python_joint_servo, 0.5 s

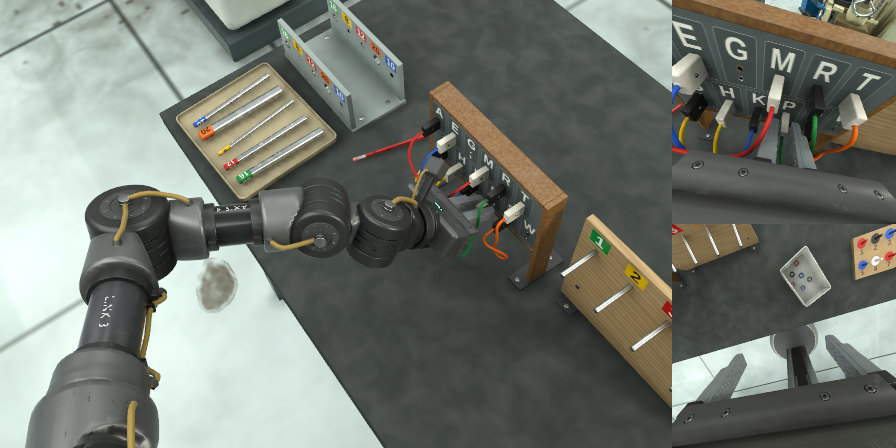R joints 149 -8 -133 98 -28 51 -157, 457 11 392, 0 0 -100, 0 -100 0, 110. L joints 32 66 -46 101 -19 -35 -94, 627 486 128, 83 5 -55, 7 -100 1, 16. Torso joints 813. Base. Camera 271 56 1037, 15 49 -86, 87 -48 -12
right.servo_j([2.598, -0.145, -2.316, 1.717, -0.486, 0.885, -2.739])
right.gripper.move(0.110)
left.servo_j([0.556, 1.154, -0.799, 1.769, -0.328, -0.619, -1.647])
left.gripper.move(0.016)
torso.move(0.813)
base.move(0.000, 0.000, 0.000)

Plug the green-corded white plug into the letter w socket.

left.servo_j([0.563, 1.143, -0.800, 1.752, -0.330, -0.614, -1.655])
left.gripper.move(0.000)
